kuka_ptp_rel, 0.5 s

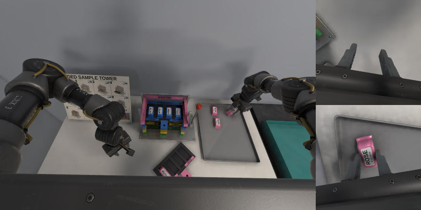R joints 71 33 -119 40 -51 17 -2, 579 -486 37, 0 0 -100, -95 -32 0, 31. L joints 76 21 -121 130 -70 -33 61, 299 180 113, 0 0 -100, -69 73 0, 51. Torso joints 938. Base. Head 1 56. Camera 122 1 772, 56 1 -83, 2 -100 0

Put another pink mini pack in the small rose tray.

R: PTP_REL {A1 5.89, A2 11.95, A3 2.39, A4 34.90, A5 -2.57, A6 -18.08, A7 0.46}
R: GRIP(25.3)
L: PTP_REL {A1 0.01, A2 0.04, A3 0.01, A4 -0.01, A5 0.02, A6 0.02, A7 -0.06}
